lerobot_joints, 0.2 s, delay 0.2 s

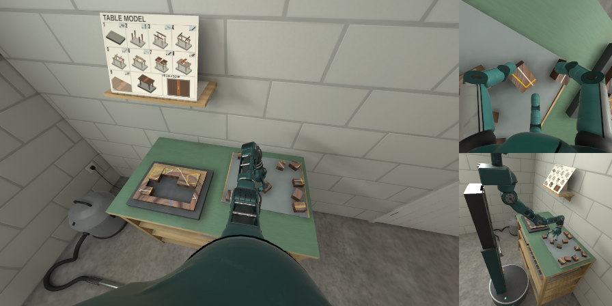R joints -2 40 52 -30 -109 -99, 514 -8 81, -30 19 -93, 5 98 18, 75, tips 0 -46 152, 40 23 152, -39 23 152. Torso joints 789. Base. Camera 106 15 831, 64 13 -76, 20 -98 0
{"j1.pos": -2.1, "j2.pos": 39.9, "j3.pos": 52.5, "j4.pos": -30.3, "j5.pos": -108.6, "j6.pos": -98.6, "grip.pos": 51, "thumb_x.pos": 0.0, "thumb_y.pos": -45.8, "thumb_z.pos": 152.1, "index_x.pos": 39.9, "index_y.pos": 23.0, "index_z.pos": 152.1, "middle_x.pos": -39.1, "middle_y.pos": 22.6, "middle_z.pos": 152.2, "t1.pos": 788.7, "forward.pos": 0.0, "left.pos": 0.0, "turn_left.pos": 0.0}

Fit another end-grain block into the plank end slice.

{"j1.pos": -2.1, "j2.pos": 41.1, "j3.pos": 45.9, "j4.pos": -29.6, "j5.pos": -103.9, "j6.pos": -95.8, "grip.pos": 51, "thumb_x.pos": 0.0, "thumb_y.pos": -45.6, "thumb_z.pos": 152.1, "index_x.pos": 39.5, "index_y.pos": 22.9, "index_z.pos": 152.2, "middle_x.pos": -39.5, "middle_y.pos": 22.4, "middle_z.pos": 152.3, "t1.pos": 788.7, "forward.pos": 0.0, "left.pos": 0.0, "turn_left.pos": 0.0}
